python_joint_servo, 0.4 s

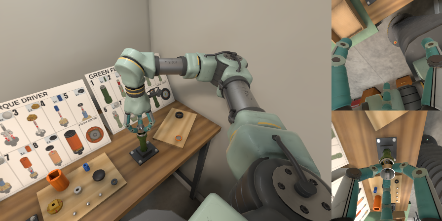R joints 94 55 -87 112 -125 116 53, 453 -285 161, 0 0 -100, -82 58 0, 25, tips 0 -19 146, 19 11 146, -19 10 146. L joints 116 43 -59 133 -92 137 -38, 248 192 366, 0 0 -100, 0 -100 0, 142, tips 0 82 147, 71 -41 147, -71 -41 147. Torso joints 412. Base. Head -44 39. Camera 87 -60 578, 56 -54 -63, -70 -72 0
right.servo_j([1.635, 0.967, -1.515, 1.959, -2.181, 2.033, 0.930])
right.gripper.move(0.025)
right.move_thumb(0.000, -0.019, 0.146)
right.move_index(0.019, 0.011, 0.146)
right.move_middle(-0.019, 0.010, 0.146)
left.servo_j([2.031, 0.753, -1.025, 2.327, -1.603, 2.399, -0.658])
left.gripper.move(0.142)
left.move_thumb(0.000, 0.082, 0.147)
left.move_index(0.071, -0.041, 0.147)
left.move_middle(-0.071, -0.041, 0.147)
torso.move(0.412)
base.move(0.000, 0.000, 0.000)
head.move(-0.770, 0.679)

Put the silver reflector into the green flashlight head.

right.servo_j([1.626, 0.970, -1.515, 1.959, -2.182, 2.024, 0.933])
right.gripper.move(0.010)
right.move_thumb(0.000, -0.009, 0.141)
right.move_index(0.005, 0.004, 0.140)
right.move_middle(-0.005, 0.003, 0.139)
